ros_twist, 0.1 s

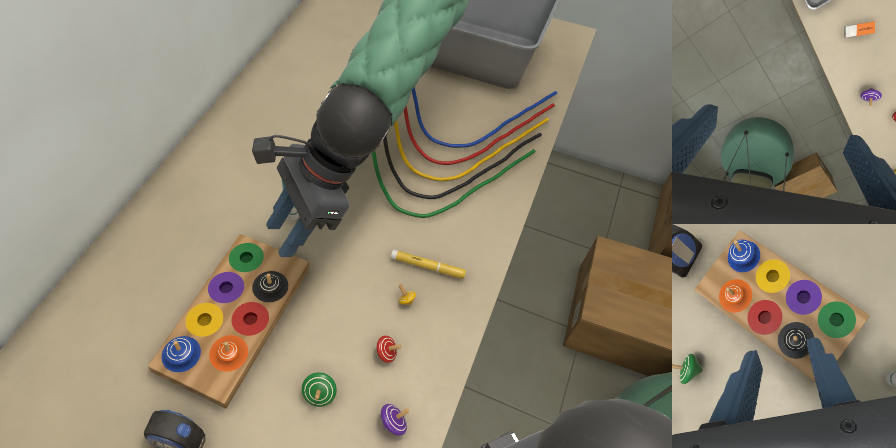R 827 -486 158, 50 0 -86, 0 -100 1, 41. L 778 -19 304, 0 0 -100, 0 -100 0, 110. Camera 941 -3 849, -22 -55 -81, -92 39 -1

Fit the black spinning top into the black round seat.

right_twist: {linear: {x: -0.025, y: 0.006, z: 0.039}, angular: {x: 0.00, y: 0.00, z: 0.00}}
right_gripper: {position: 0.041}
left_twist: {linear: {x: 0.000, y: -0.002, z: 0.000}, angular: {x: 0.00, y: 0.00, z: 0.00}}
left_gripper: {position: 0.110}
